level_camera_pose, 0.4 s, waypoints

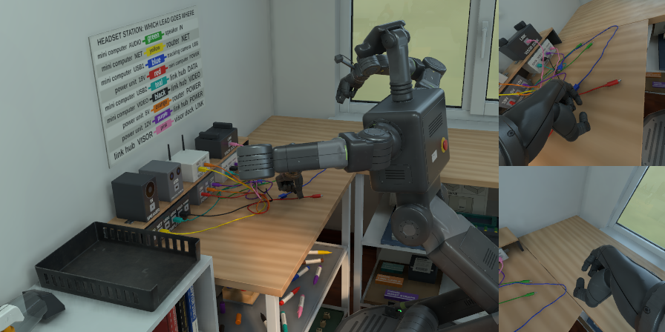R 302 640 2150, -41 91 0, 0 0 100, 6, tips 18 32 107, 18 63 107, 7 44 74, -10 40 66, -21 39 59. L 116 862 1803, 16 99 5, 32 0 -95, 7, tips 17 -32 107, 18 -63 108, 6 -44 74, -10 -40 66, -22 -39 60. Base. Camera 907, -2 38 92, 100 6 0
R576660787459591500500500600006t500500500i500500500m500500500r500500500l500500500 L529715701516599505532500405007t500500500i500500500m500500500r500500500l500500500 B500500500

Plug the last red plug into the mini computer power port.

R575660788459591499500501600007t500499500l501500500 L529715701516599505532500405006m500500499 B501500398
